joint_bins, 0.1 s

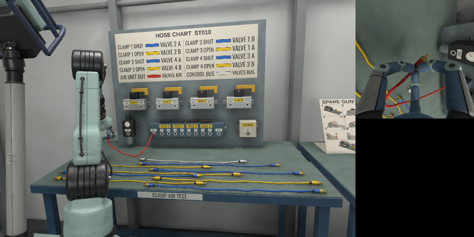R joints -25 4 108 -29 32 88, 498 175 121, 50 3 -86, 63 -69 35, 8, tips 0 -10 133, 14 8 130, -8 6 133. Torso joints 151. Base. Camera -706 -402 463, 97 16 -19, 15 -99 -4

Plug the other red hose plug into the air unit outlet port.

132 130 129 117 121 147 0 128 128 128 128 128 128 128 128 128 128 128 128 128
